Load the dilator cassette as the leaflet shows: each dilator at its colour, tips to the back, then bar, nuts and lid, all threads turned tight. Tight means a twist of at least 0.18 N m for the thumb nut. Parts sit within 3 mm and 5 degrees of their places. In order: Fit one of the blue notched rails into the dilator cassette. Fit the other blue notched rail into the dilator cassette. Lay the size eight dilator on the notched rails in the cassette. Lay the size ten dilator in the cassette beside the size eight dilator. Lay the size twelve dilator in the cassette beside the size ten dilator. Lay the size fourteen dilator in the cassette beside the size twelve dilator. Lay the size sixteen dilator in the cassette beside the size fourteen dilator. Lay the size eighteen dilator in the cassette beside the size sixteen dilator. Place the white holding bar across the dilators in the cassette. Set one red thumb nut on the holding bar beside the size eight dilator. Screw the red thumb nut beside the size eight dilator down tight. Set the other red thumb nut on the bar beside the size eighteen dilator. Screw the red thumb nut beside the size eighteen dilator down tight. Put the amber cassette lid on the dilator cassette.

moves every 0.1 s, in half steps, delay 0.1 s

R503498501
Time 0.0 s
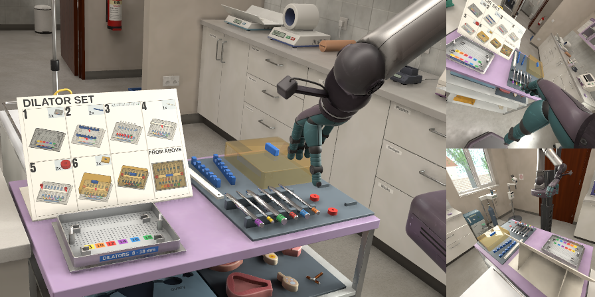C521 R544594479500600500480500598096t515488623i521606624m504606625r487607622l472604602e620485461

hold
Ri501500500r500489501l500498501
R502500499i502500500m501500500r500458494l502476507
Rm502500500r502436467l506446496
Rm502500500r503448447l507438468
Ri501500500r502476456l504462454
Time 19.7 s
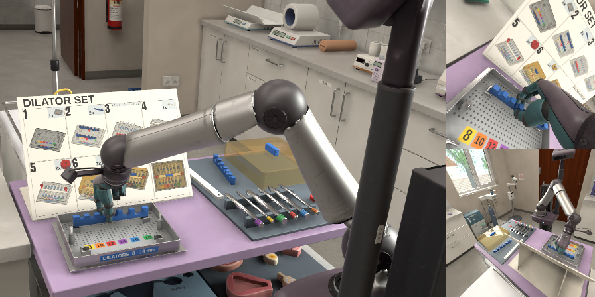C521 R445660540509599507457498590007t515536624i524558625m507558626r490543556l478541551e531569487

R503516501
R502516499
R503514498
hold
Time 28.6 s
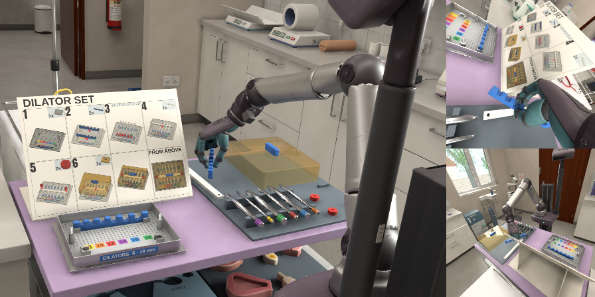C521 R504646596501600500400501508007t515537624i524559625m507559625r490541557l478541552e579562531

R449498378500542500500t502514496r499501499
R447498379500542500500
R446498380501542502500
R443498384499542503500
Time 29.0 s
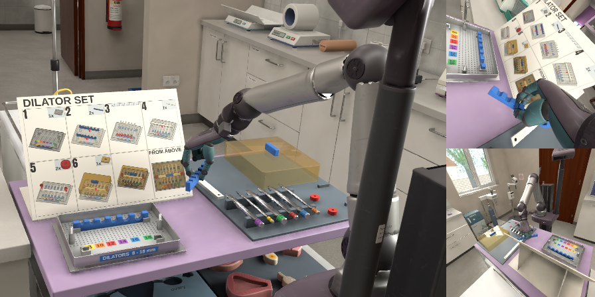C521 R494647573501600500407501535007t515537624i524559625m507559625r490542556l478541551e575553509

R441496388499542503500
R442496392498540501500
R438496395500540500500
R435496397500540500500
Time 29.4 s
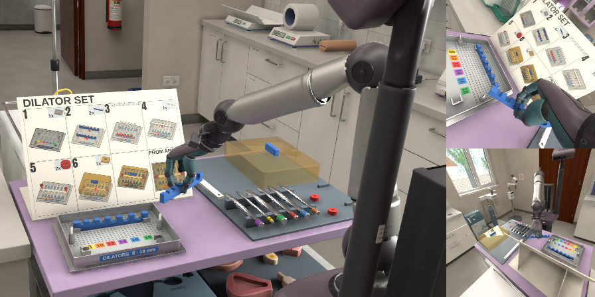C521 R483646554500600500418501557007t515537625i524559625m507559625r490542556l478541551e572552497

R429498398500542500500
R423498397501544502500
R421502397501544502500
R422506398501542502500
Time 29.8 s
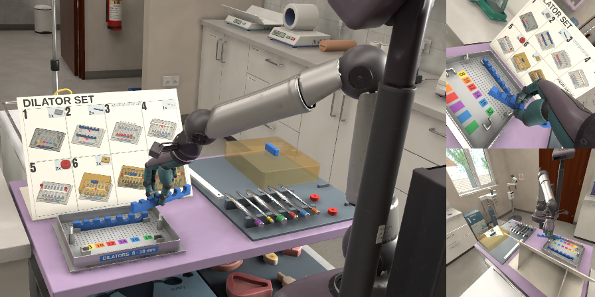C521 R471647536501600500434501575007t515537625i524559625m507559625r490542556l478541551e564553492

R427516407498538501500
R438526419498534501500
R453540440498526501500
R471548459500518500500
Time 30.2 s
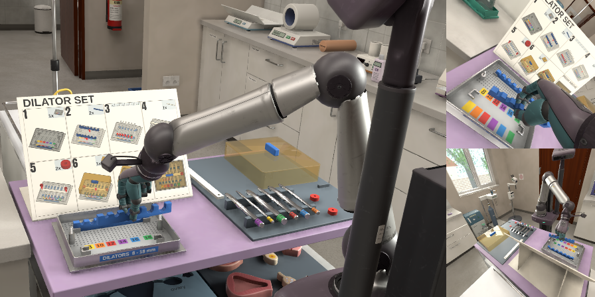C521 R459650521500600499452501588007t515537625i524559625m507559625r490542556l478541551e551557488

R487544480
R496532491
R501518497
hold
